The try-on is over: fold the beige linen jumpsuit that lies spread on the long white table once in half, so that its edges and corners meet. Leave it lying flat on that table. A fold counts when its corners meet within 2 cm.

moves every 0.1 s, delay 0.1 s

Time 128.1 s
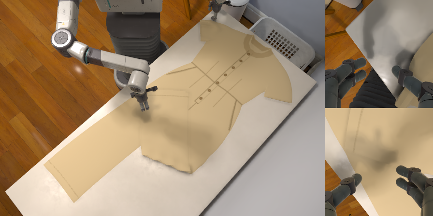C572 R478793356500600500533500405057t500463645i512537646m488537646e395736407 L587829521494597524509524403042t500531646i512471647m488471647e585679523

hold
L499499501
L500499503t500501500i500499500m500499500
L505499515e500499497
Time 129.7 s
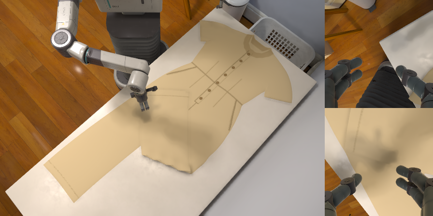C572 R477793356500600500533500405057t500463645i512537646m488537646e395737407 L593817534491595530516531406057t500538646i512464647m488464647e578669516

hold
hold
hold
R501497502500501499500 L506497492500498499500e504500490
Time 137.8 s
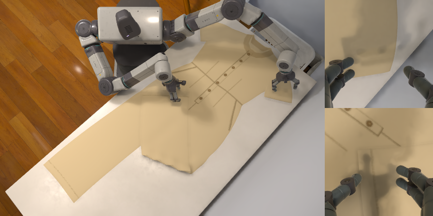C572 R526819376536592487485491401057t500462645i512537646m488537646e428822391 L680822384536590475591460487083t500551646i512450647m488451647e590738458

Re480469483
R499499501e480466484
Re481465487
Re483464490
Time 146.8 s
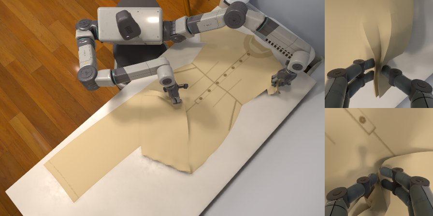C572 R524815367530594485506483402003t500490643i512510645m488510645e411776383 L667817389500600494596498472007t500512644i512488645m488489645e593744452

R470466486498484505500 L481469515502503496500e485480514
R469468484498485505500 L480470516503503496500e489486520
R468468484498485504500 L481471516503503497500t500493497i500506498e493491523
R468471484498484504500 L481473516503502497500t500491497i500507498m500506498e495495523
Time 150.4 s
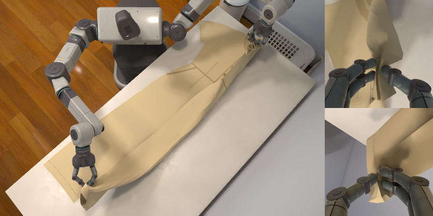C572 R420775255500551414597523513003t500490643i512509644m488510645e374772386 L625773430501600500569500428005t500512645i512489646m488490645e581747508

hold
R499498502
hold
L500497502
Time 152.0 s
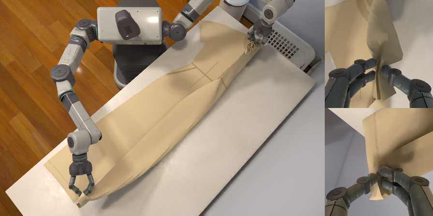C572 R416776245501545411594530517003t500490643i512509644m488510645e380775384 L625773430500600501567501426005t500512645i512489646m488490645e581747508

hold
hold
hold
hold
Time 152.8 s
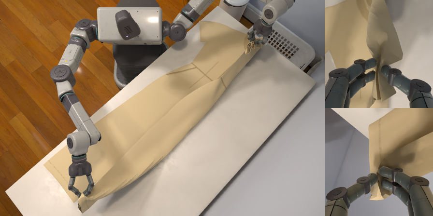C572 R416776245502544410594530517003t500490643i512509644m488510645e380775384 L625773431500600501567501426005t500512645i512489646m488490645e581747508

hold
hold
hold
hold
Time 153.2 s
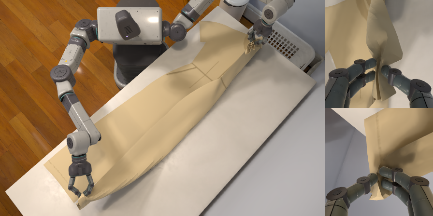C572 R416776245502544410594530517003t500490643i512509644m488510645e380775384 L625773430500600501567501426005t500512645i512489646m488490645e581747508

hold
hold
hold
hold
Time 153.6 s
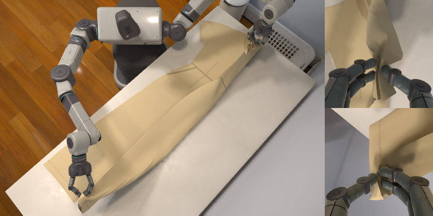C572 R416776245502544410594530517003t500490643i512509644m488510645e380775384 L625773430500600501567501426005t500512645i512489646m488490645e581747508

hold
hold
hold
hold
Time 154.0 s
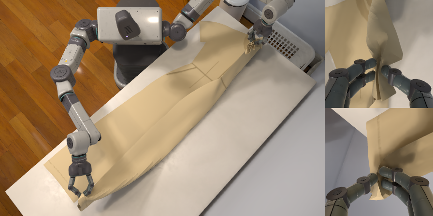C572 R416776245502544410594530517003t500490643i512509644m488510645e380775384 L625773430500600501567501426005t500512645i512489646m488490645e581747508

hold
hold
hold
hold
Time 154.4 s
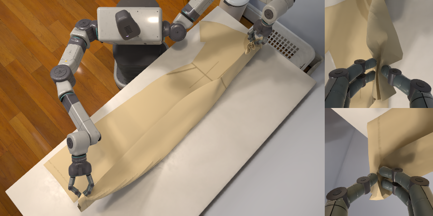C572 R416776245502544410594530517003t500490643i512509644m488510645e380775384 L625773430500600501567501426005t500512645i512489646m488490645e581747508

hold
hold
hold
hold
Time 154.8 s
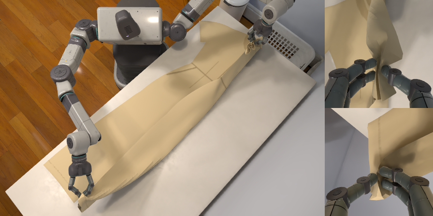C572 R416776245502544410594530517003t500490643i512509644m488510645e380775384 L625773430500600501567501426005t500512645i512489646m488490645e581747508

hold
hold
hold
hold
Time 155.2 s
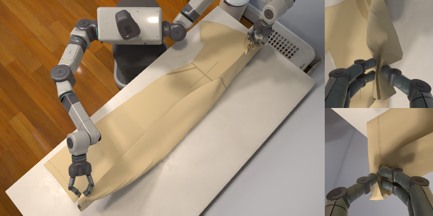C572 R416776245502544410594530517003t500490643i512509644m488510645e380775384 L625773430500600501567501426005t500512645i512489646m488490645e581747508

hold
hold
hold
R498514502502500501500 L498498503500501500500
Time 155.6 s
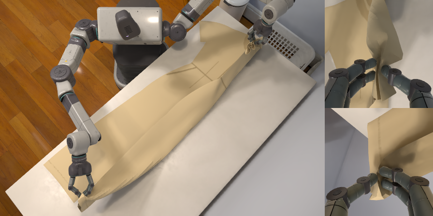C572 R416776245502544410594530517003t500490643i512509644m488510645e380775384 L625773430500600501567501426005t500512645i512489646m488490645e581747508

R496530502504500501500 L497499505500502500500
R495536502505499502500 L496499506500502500500
R493528503505499502500 L496498506501502501500
R492519505504499502500e499504499 L496498507
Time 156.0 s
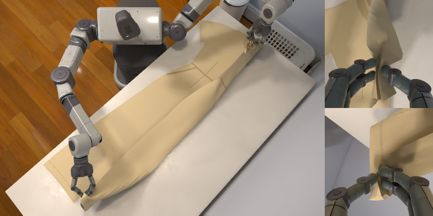C572 R415788245502550413593532520003t500490643i512509644m488510645e378779383 L624774432500600502566501425005t500512645i512489646m488490645e580748509

R490512506502500503500 L496499506500502500500
R487507510501500504500 L496499506500502500500
R484506514500500504500 L497499506501502501500
R477505519499501504500 L497499506
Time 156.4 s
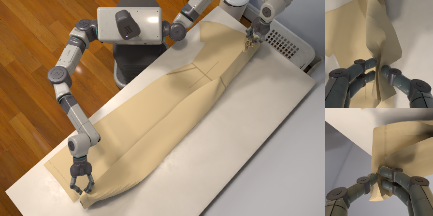C572 R411793248500552415591535521003t500490643i512509644m488510645e373780384 L623774434499600502564503423005t500512645i512489646m488490645e580748511

R473504524499501504500 L496498506501502500500
R469503529499500504500 L496498506
R465502532499500505500 L496499506500502500500
R463501534499500505500e459501525 L496499506501502501500
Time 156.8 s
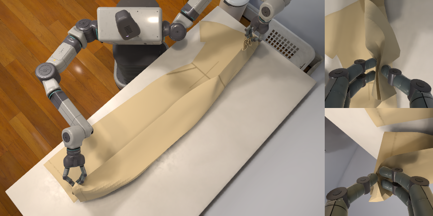C572 R399796258496551414589541520003t500490644i512509644m488510645e357782391 L622774436498600503562504421005t500512645i512489646m488490645e579749512

R464500534499501504500 L497499505
R476498522 L498499504
R490498508
hold
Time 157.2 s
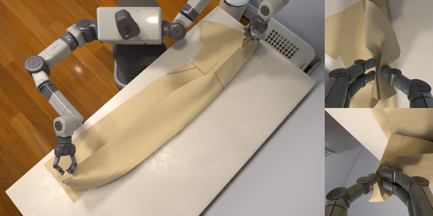C572 R388796269493549413587546519003t500490644i512509644m488510645e342782401 L620774438497600504560505420005t500512645i512489646m488490645e578749513

R499499501
hold
hold
hold
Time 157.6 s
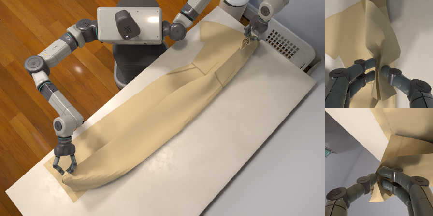C572 R387796269492550414587546519003t500490644i512509644m488510645e341782401 L621775438497600505560505420005t500512645i512489646m488490645e578749513

L499498501
R499499500
R499500500
Re504496499 L499499501e505495500
Re505492501 Le506492502
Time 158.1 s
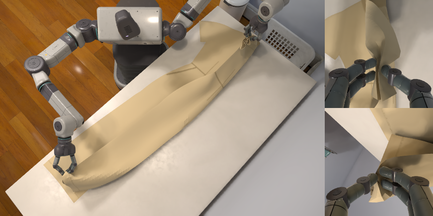C572 R387797269492550414587546519003t500490644i512509644m488510645e342782401 L621775437497600505560505420005t500512645i512489646m488490645e578749513

R499497502500500500500e506489501 Lt500491496i500507497e507489503
Re507491501 Lt500490496i500508497m500506498e508488503
R499502500e508489501 L499499500t500492497i500507498m500505499e509487504
Re508487502 Li500507497e510485504
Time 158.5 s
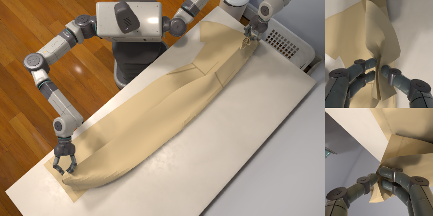C572 R387797269492550414587546519003t500490644i512509644m488510645e343778402 L621775438497600504560505420005t500511645i512489646m488490645e580746515

Re509486502 Le510484505
R499501501e510485503 Lt500490496i500508497m500507498e511483505
Re511485503 L499499501t500487494i500510496m500508497e512482505
Re512485503 Lt500489496i500508497m500507498e512481505
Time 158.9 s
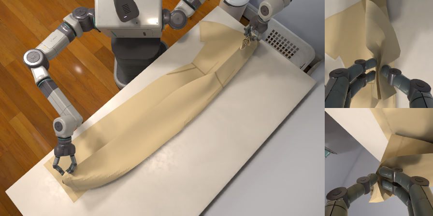C572 R387797269492550414587546519003t500490644i512509644m488510645e345771404 L621775438497600504560505420005t500512645i512489646m488491646e584739519

Re512485503 Lt500487494i500510496m500508497e512481504
Re513486503 Lt500485493i500512495m500510496e511482504
Re513486503 Lt500483492i500514494m500512495e511482503
R499499501e514486503 Lt500481490i500515493m500513494e511482503
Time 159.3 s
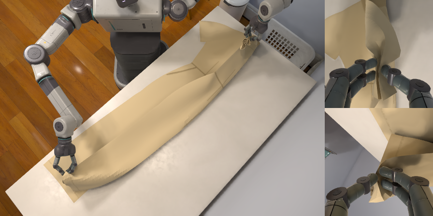C572 R387797269492550414587546519003t500490644i512509644m488510645e349764406 L621775437497600505560505420004t500511645i512490646m488491646e588732522

Re515487503 Lt500480490i500516493m500514494e511482502
Re516487503 Le511482502
Re516488503 Le510482501
R499499502e516490502 Le510483501
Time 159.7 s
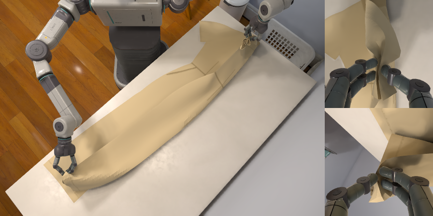C572 R387797269492550414587546519003t500490644i512509644m488510645e355758408 L621775438497600505560505420003t500511645i512490646m488491645e592724524

Re517490503 Le510484501
R499497501e519488503 L499497501e510483500
Re520490502 Le509484500
R499498502e520492502 Le509486499
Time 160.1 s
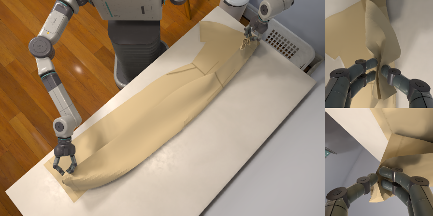C572 R387796269492550414587546519003t500490644i512509644m488510645e361752410 L621775438497600505560505420003t500511645i512490646m488491645e595717526

Re518494502 Lt500482491i500514494m500512495e507488499
Re515495501 L499497501t500480490i500515493m500514494e506490498
R498499501e512498501 Le504493498
Re510498500 Lt500486494i500510496m500509497
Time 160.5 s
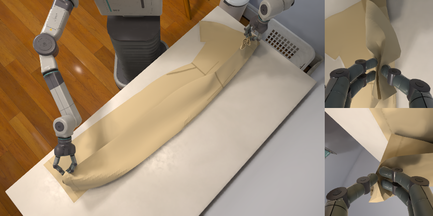C572 R388797269493550414587546519003t500490644i512509644m488510645e367749411 L621775438497600505560505420003t500511645i512490646m488491645e597712526

Lt500491496i500507497m500505498
hold
R499497502 Lm500506498
hold
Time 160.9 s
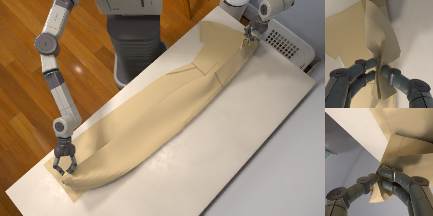C572 R387797269492550414587546519003t500490644i512509644m488510645e368749411 L621775438497600505560505420004t500512645i512489647m488491646e598710526

hold
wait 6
R499497502 L499497501
hold
R499496502
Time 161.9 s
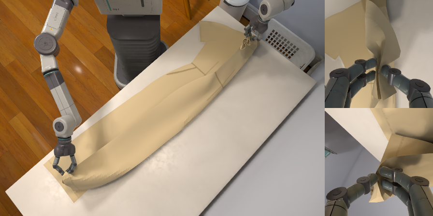C572 R387796269492550414587546519003t500490644i512509644m488510645e368748411 L621775437497600504560505420005t500512645i512489647m488491646e598710526

Re499503498 L499497502e500504498
Re494505497 Le498508498
Re491507496 Le497511497
R498495500499500500500e490506496 Le496511497
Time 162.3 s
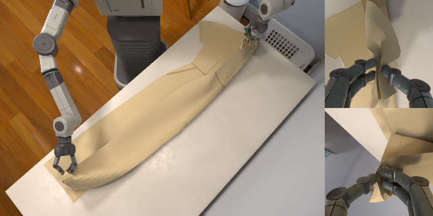C572 R387796269492550414587546519003t500490644i512509644m488510645e366749411 L621775438497600504560505420005t500512645i512489647m488491646e597712526

Re489507496 Le496512497
R499495502e488509496 L499496502e495514497
Re488511495 Le494516496
Re488512495 Le493516495
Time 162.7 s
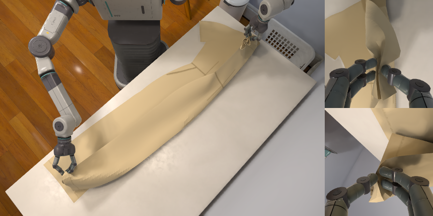C572 R387796269492550414587546519003t500490644i512509644m488510645e360752410 L621774438497600504560505420005t500512645i512489647m488491646e595717526

Re488513494 L499497501500501500500e493517494
R499496501e489514494 Le493518494
Re490514494 Le493518493
Re490515494 Le493517493
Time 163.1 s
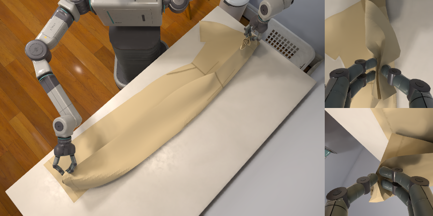C572 R387796269492550414587546519003t500490644i512509644m488510645e354757408 L621774437497600504560505420005t500512645i512489647m488491646e592724524

Re491516494 Le493517492
Re492517494 Le492517491
Re492517493 Le492518490
R499498501e493518493 L499498502e492518489
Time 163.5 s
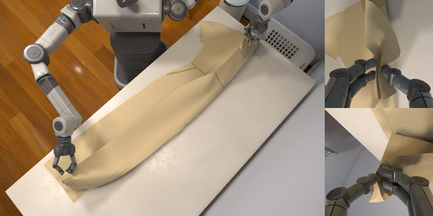C572 R387796269492550414587546519003t500490644i512509644m488510645e349764407 L621774438497600504560505420005t500512645i512489647m488491646e588732522

R498498501e494517493 Le493516490
Re496515494 Le494513490
R499498501e498513494 Le496511491
Re499511494 L499499501e497508491
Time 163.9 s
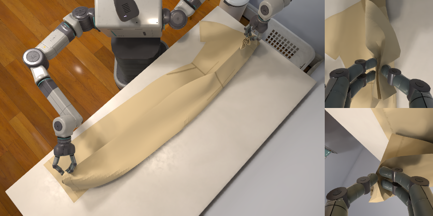C572 R387796269493550414587546519003t500490644i512509644m488510645e345771405 L621774438497600504560505420005t500512645i512489647m488491646e584739519

Re500510495 Le498507492
R499500501
hold
Re502504497 Le501501496
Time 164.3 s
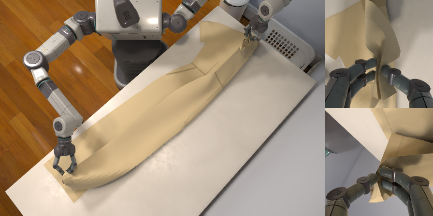C572 R387796269492550414587546519003t500490644i512509644m488510645e344774404 L620774437497600504560505420005t500512645i512489647m488491646e582742517

hold
hold
hold
hold
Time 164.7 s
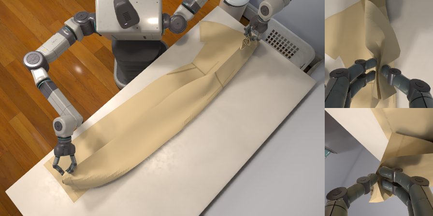C572 R387796269492550414587546519003t500490644i512509644m488510645e344775403 L621774437497600504560505420005t500512645i512489647m488491646e582743517

hold
hold
hold
hold
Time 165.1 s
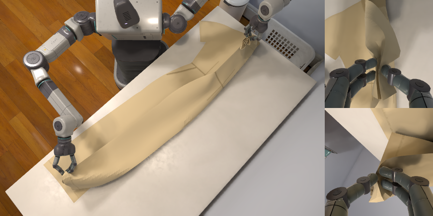C572 R387796269492550414587546519003t500490644i512509644m488510645e344775403 L621774438497600504560505420005t500512645i512489647m488491646e582743517

hold
hold
R500488498501499499500
R502478495502499498500
R505475493502500498500
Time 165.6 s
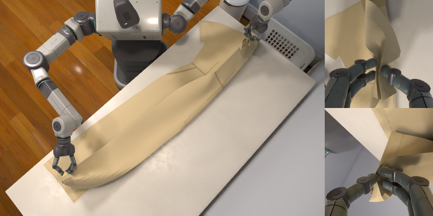C572 R388793268494551414587545520003t500490644i512509644m488510645e344774403 L620774437497600504560505420005t500512645i512489647m488491646e582743517

R508480491502500498500
R510484488501500497500
R512488486500499496500
R516491483499499496500
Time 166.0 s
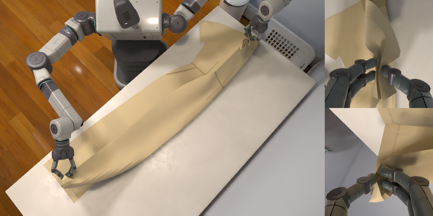C572 R392786263496553415589541521003t500490644i512509644m488510645e350770399 L621774438497600504560505420005t500512645i512489647m488490646e582743517

R521493479498500496500
R525494476498500496500
R525496476498500495500
R521497480496500496500
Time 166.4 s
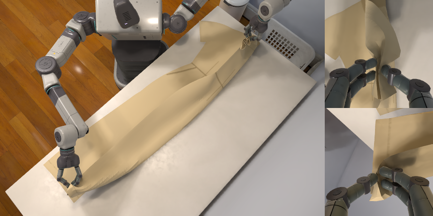C572 R401783253500552414591535521003t500490643i512509644m488510645e363770393 L621775437497600504560505420005t500512645i512489647m488490646e582743517

R517500483495500497500 L499498502
R512506486493500498500
R510510490492500499500
R504513496e508509496
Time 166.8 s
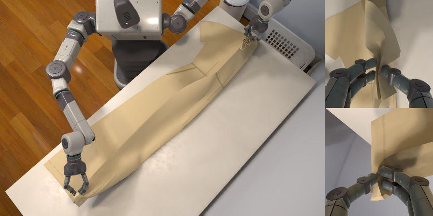C572 R408785246502545411592533519003t500490643i512509644m488510645e374773388 L621775438497600504560505420005t500512645i512489647m488490646e582743517

R500513500499500500500
R495511504503500500500
R493513506505500501500
R489511508508500502500
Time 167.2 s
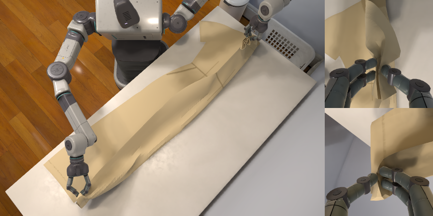C572 R408791245502545411592533519003t500490643i512509644m488510645e375775388 L621775438497600504560505420005t500512645i512489647m488491646e582743517

R487509510510500502500
R485506514511500503500
R484506517511500503500
R482506517509500503500
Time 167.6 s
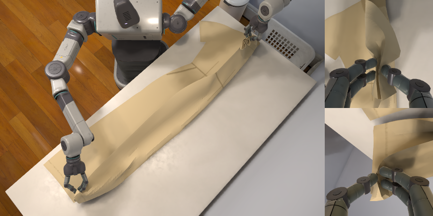C572 R403795249500557418591534524003t500490643i512509644m488510645e373774389 L621775438497600504560505420005t500512645i512489647m488491646e582743517

R481507517505500504500
R481508517501500504500
R481507517498500504500
R481506517497500504500
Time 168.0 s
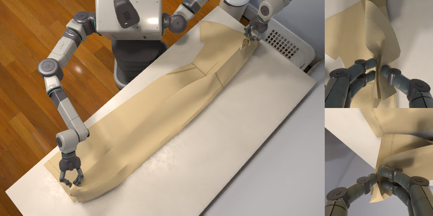C572 R396799256497562421589537526003t500490643i512509644m488510645e364773392 L621775438497600504560505420005t500512645i512489647m488490646e582743517

R483505517497500503500e477502511
R484505515500500503500
R485503514503499503500
R486502513505500502500
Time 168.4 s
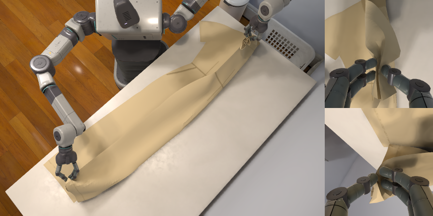C572 R389802263494560420587542525003t500490643i512509644m488510645e353774397 L621775438497600504560505420005t500512645i512489647m488491646e582743517

R487502512505500502500
R492500507
hold
hold
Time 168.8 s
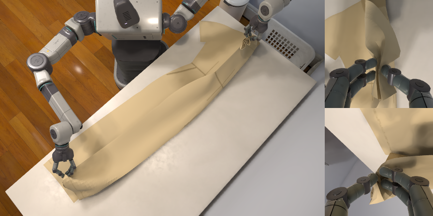C572 R385803266493564424586543528003t500490643i512509644m488510645e349773399 L621775438497600504560505420005t500512645i512489647m488491646e582743517

hold
hold
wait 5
R502484496497500499500
R505470491495501497500
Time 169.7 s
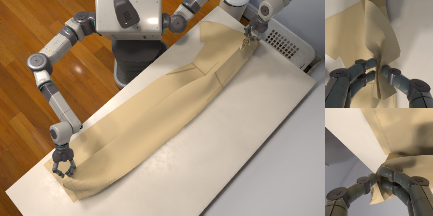C572 R385803266493564424586543527003t500490643i512509644m488510645e350773399 L621775438497600504560505420005t500512645i512489647m488491646e582743517

R507467488494501496500
R509473487493500496500
R511482484493500497500
R512487480493500496500
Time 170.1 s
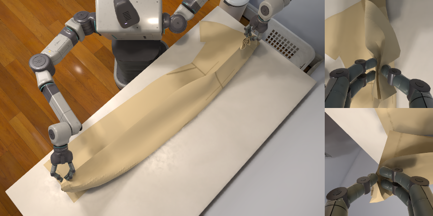C572 R389791260495557418588541523003t500490643i512509644m488510645e354771397 L621775438497600504560505420005t500512645i512489647m488491646e582743517

R515491477493500496500e528502486
R516494477493500497500
R516496478493500498500
R514499480492501498500
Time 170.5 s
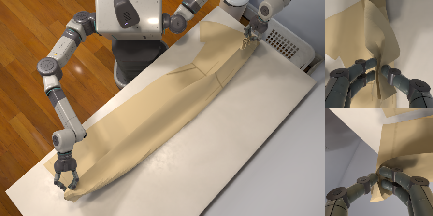C572 R396788250498550413590538520003t500490643i512509644m488510645e364772392 L621775437497600504560505420005t500512645i512489647m488491646e582743517

R512505483490501498500
R510512487489501498500
R504517493
R499517500499500499500
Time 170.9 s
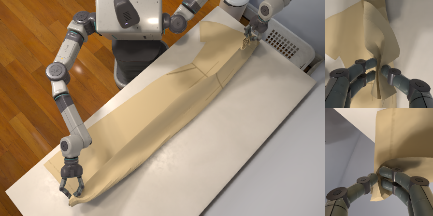C572 R401792242498538408591538514003t500490643i512509644m488510645e372777389 L621775438497600504560505420005t500512645i512489647m488491646e582743517

R494515506504500499500
R491516509506500500500
R488512512504500502500
R486511515502500503500
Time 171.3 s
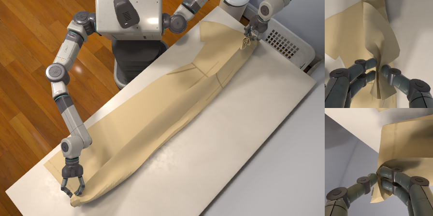C572 R399799244498543410592537516003t500490643i512509644m488510645e370780389 L621775438497600504560505420005t500512645i512489647m488491646e582743517

R482508518500500503500e476501508
R480506520500500503500
R479504521499501503500
R480505521498501503500
